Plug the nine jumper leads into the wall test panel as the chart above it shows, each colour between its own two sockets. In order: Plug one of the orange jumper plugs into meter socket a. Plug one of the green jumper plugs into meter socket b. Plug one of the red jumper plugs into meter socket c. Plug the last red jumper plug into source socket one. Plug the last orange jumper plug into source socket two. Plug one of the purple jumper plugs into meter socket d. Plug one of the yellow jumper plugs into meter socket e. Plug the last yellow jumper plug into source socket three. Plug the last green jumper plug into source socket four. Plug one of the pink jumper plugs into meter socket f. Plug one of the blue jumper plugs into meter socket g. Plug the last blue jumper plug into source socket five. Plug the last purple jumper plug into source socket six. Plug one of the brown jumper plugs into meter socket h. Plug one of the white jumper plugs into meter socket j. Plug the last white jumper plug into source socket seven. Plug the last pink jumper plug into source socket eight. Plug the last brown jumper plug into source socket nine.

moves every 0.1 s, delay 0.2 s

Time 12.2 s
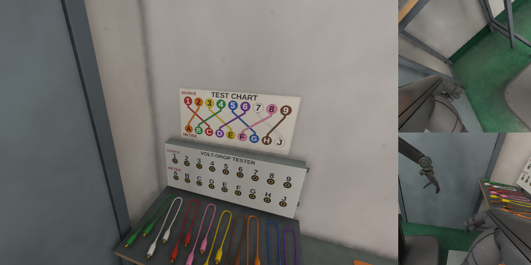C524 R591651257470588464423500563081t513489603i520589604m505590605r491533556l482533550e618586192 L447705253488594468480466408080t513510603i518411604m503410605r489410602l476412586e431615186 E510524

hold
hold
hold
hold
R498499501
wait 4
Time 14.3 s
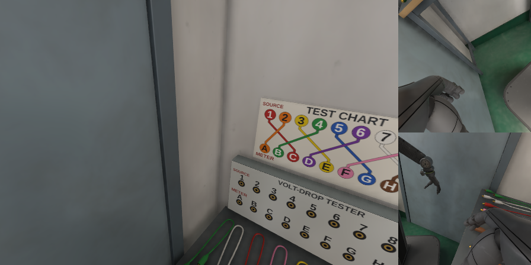C524 R591650257470588463422500563081t513489603i520589604m505590605r491533556l482533550e618586191 L447705252488594468479466408080t513510603i518411604m503410605r489410602l476412586e431615185 E510524

B523511526
B511505512
R500499495
hold
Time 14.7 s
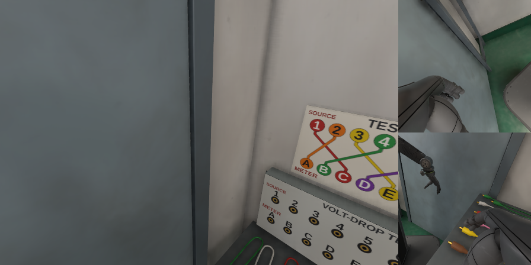C525 R591650256471588463422501563081t513489603i520589604m505590605r491533556l482533550e619586189 L447705251488594467479465409080t513510603i518411604m503410605r489410602l476412586e432615183 E510524

hold
hold
hold
hold
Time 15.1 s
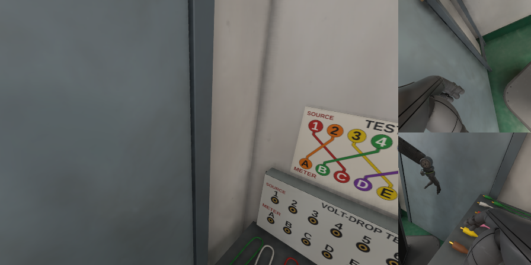C524 R591651257470588464422500563081t513489603i520589604m505590605r491533556l482533550e618586193 L447705253487594468480466408080t513510603i518411604m503410605r489410602l476412586e431615186 E510524

hold
hold
hold
hold
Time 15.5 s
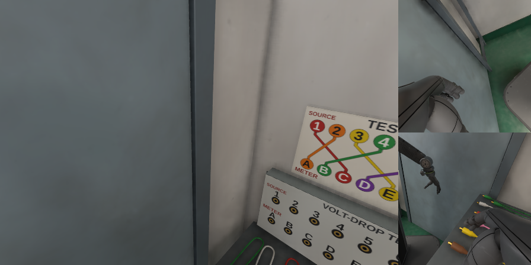C524 R591651257470588463422500563081t513489603i520589604m505590605r491533556l482533550e618586192 L447705253488594468479466408080t513510603i518411604m503410605r489410602l476412586e431615186 E510524

hold
E498501
E484510
E455528
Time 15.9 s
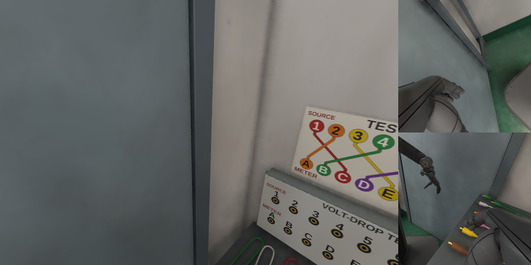C524 R591651257470588463422500563081t513489603i520589604m505590605r491533556l482533550e618586192 L447705253488594468480466408080t513510603i518411604m503410605r489410602l476412586e431615186 E510524

E421550
E395566
E387572
E399564
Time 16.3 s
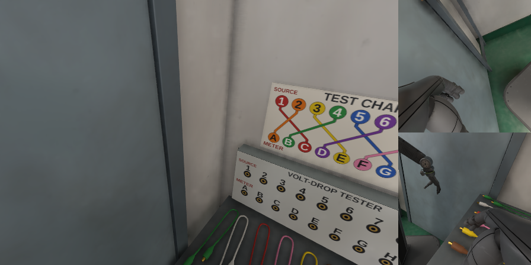C533 R579647280481588457409500541081t513489603i520589604m505590605r491533556l482533550e623582225 L441701239496594466504466406080t513510603i518411604m503410605r489410602l476412586e443611171 E495533

E430545
hold
hold
hold
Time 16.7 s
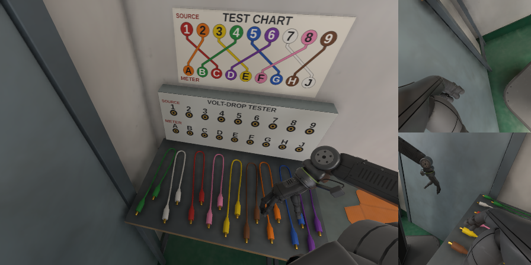C546 R556641307497588453400500507081t513489603i520589604m505590605r491533556l482533550e615577270 L440696221508594466536466413080t513510603i518411604m503410605r489410602l476412586e466606157 E475546

hold
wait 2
R499504500502501500500t500501500i500497501m500499500
R499508500504502501500t500506501i500491501m500493500
R500514501506503502500t500511501i500486501m500488500
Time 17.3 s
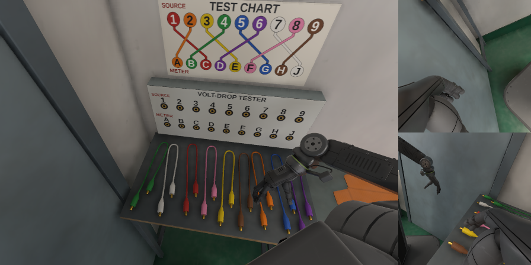C547 R554641308497588453400500506081t513490603i520588604m505589605r491533556l482533550e615577272 L440695220509594467537466414080t513510603i518411604m503410605r489410602l476412586e467606157 E474547

R500519502506503502500t500515501i500488500m500488500
R500522504t500513500i500489500m500488500
R499525507502499500500t500512500i500489500m500488500
R499525510499496499500t500513500i500489500m500488500
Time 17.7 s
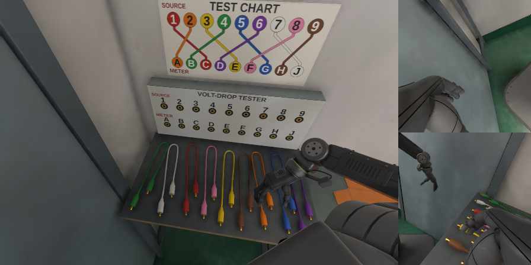C547 R554646309494591458400498508057t513505605i520573605m505576605r491533556l482533550e614580270 L440695220509594467537466414080t513510603i518411604m503410605r489410602l476412586e467606157 E474547

R499525512496493498500t500507500i500494500m500489500
R499523513495493498500t500505500i500499500m500499500r500501499e487510530
R500520512495494498500t500499500i500497500m500499500e487508528
R500516511t500501500i500499500m500499500e490505521
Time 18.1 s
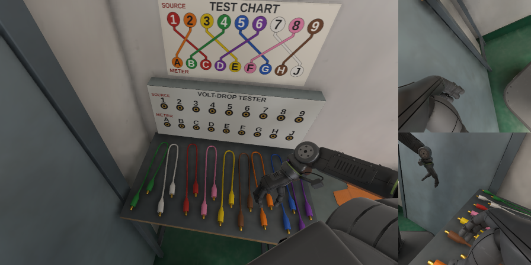C547 R554654312497589455400499503036t513515605i520563606m505563605r491533556l482533550e611583276 L440695220509594467537466414080t513510603i518411604m503410605r489410602l476412586e467606156 E474547

R500512509499498499500t500505499i500496499m500495499e492504515
R500508505t500502500i500498500m500498500
Rt500503500i500498500m500499500
Rt500507499i500496499m500497499r500500499l500500499
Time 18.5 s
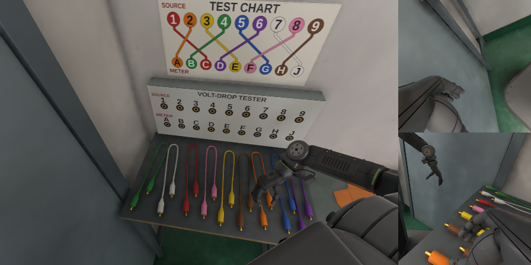C547 R555659315500588453400500500030t513518604i520560605m505561605r491534555l482533550e608585282 L440695220509594467537466414080t513510603i518411604m503410605r489410602l476412586e467606156 E474547

R499500500t500502500i500499500m500499500r501500500l501500500
Rt500499500i500501500r500500501
Rr500500501l500500501
R499501499
R501508496500502500500
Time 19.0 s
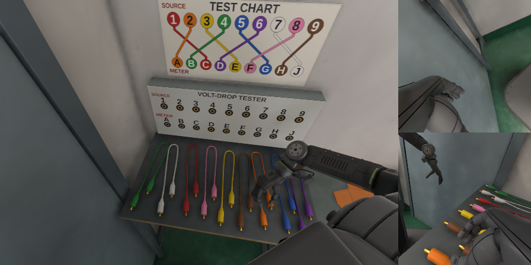C547 R555659315500588453400500499028t513519604i520559605m505560605r492534556l482533550e608585282 L440695220509594467537466414080t513510603i518411604m503410605r489410602l476412586e467606156 E474547

R503516492501503500500
R504525488501505500500
R504529486501505499500
R502529486
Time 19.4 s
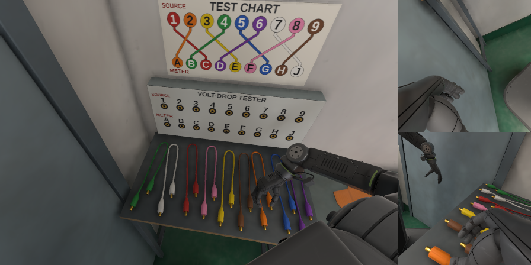C547 R556663313499588453400500502029t513519604i520560605m505560605r492534556l482533550e608587280 L440695220509594467537466414080t513510603i518411604m503410605r489410602l476412586e467606156 E474547

R501526486
R500521489501501500500
R499516491
hold
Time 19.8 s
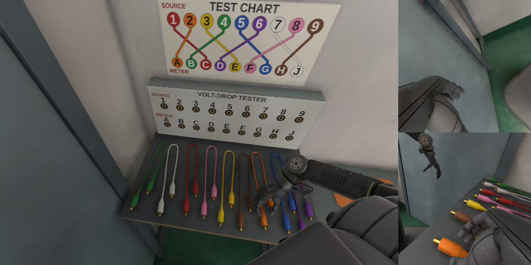C547 R556672310498589454400500505029t513519604i520560605m505560605r492534556l482533550e606591277 L440695220509594467537466414080t513510603i518411604m503410605r489410602l476412586e467606157 E474547

hold
hold
hold
hold
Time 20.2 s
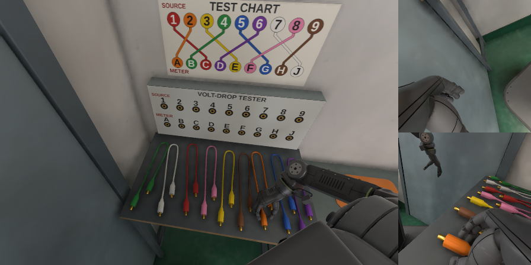C547 R556674308497589454400500506029t513519604i520560605m505560605r492534556l482533550e606593276 L440695220509594467537466414080t513510603i518411604m503410605r489410602l476412586e467606157 E474547

Rt500505500i500495500m500495500
Rt500511500i500490500m500489500
Rt500504500i500499500m500498500
Rt501508498i499498499m500498498r500500498l501500498
Rt501512496i499497498m500497497
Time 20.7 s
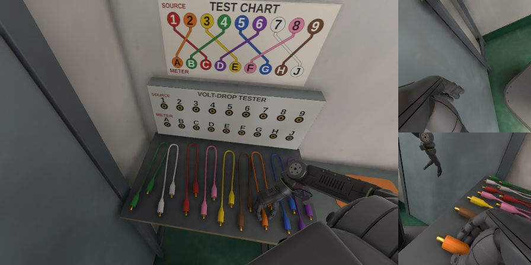C547 R556674308497589454400500506017t513524605i520554605m505554606r492534556l482533550e606593276 L440695220509594467537466414080t513510603i518411604m503410605r489410602l476412586e467606157 E474547

Ri499495499m500495498r500500497
Rt501511496i500493498m500493498l500500498
Rt500510497r500500498
Rr500500498l500500498
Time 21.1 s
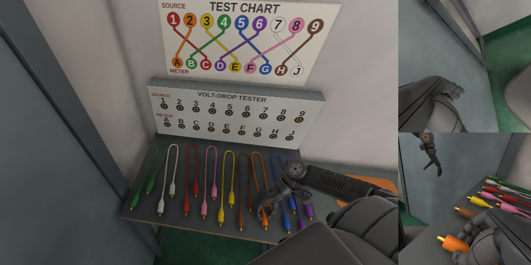C547 R556674308497589454400500506015t513528603i520555605m506555605r492534553l482533548e606593276 L440695220509594467537466414080t513510603i518411604m503410605r489410602l476412586e467606157 E474547

Rr500500498l501500498
R499498500t501511497i499494499m499493498r500500498
R499497500r500500498l500501498
R500493500
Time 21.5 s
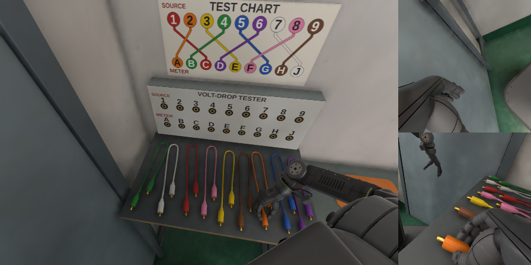C547 R556674308497589454400500506014t513527604i520553604m506554605r492534551l483533546e606593276 L440695220509594467537466414080t513510603i518411604m503410605r489410602l476412586e467606157 E474547

R500488500t501512496m500493497r500501498l500500498
R499482499
R498476499t500513496i499494498m500492497l500501499
R498477499
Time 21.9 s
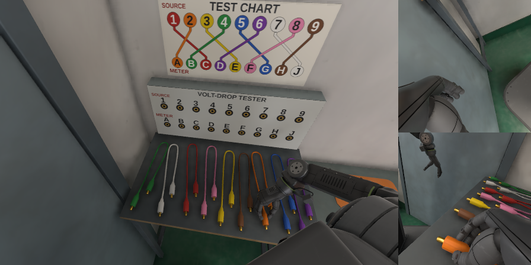C547 R556671308497589455400500505014t513527604i520553605m505554605r492534548l482534543e607590276 L440695220509594467537466414080t513510603i518411604m503410605r489410602l476412586e467606156 E474547

Rr499501499
hold
hold
R499498499
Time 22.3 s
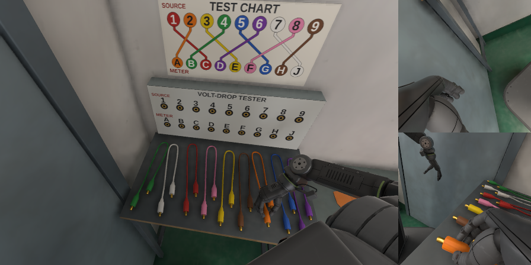C547 R556666308498589455400500506014t513527604i520553605m505554605r491535548l482535543e609586277 L440695220509594467537466414080t513510603i518411604m503410605r489410602l476412586e467606157 E474547

hold
hold
hold
R498489494497505501500t502520492i499491497m499489495r500501500e507486499
R497477488494511502500t503523490i498489496m499487494e513474495
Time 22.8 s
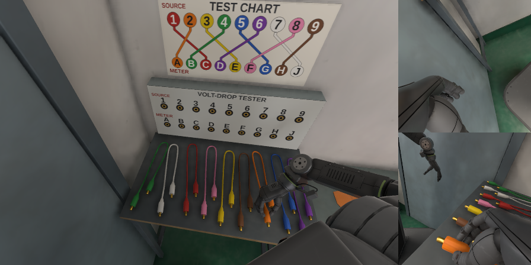C547 R556666308497589454400500506014t513527604i520553605m505554605r491535547l482535543e610586277 L440695220509594467537466414080t513510603i518411604m503410605r489410602l476412586e467606157 E474547

R494462481489519503500t503524490e518463488
R490453478485524505500i498489496m500486494r500500499e518470472
R485447480481528506500e514487456
R481445485478530507500e507506445
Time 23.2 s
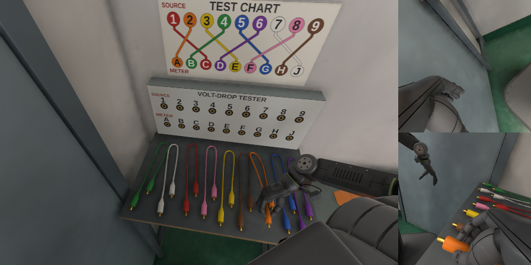C547 R555659304490586450402499518013t513528604i519552605m505554605r491536548l482535543e614577274 L440695220509594466537466414080t513510603i518411604m503410605r489410602l476412586e467606156 E474547

R477447492476530508500e499520446
R473451500474530508500e492529453
R467457510473529509500e489530470
R462461518472528509500e490524489
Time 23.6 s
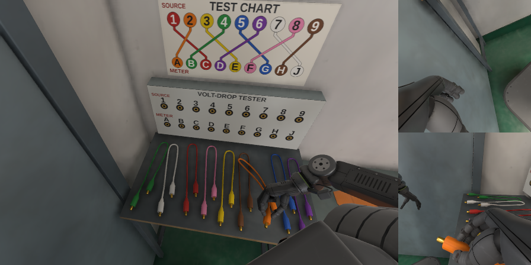C547 R549642300467572439412499547013t513528604i520552605m506554605r491536547l482535543e615580258 L440695220509594467537466414080t513510603i518411604m503410605r489410602l476412586e467606157 E474547

R457465526471527509500
R455469530470527508500
R454473534469526508500
R453476536468525507500
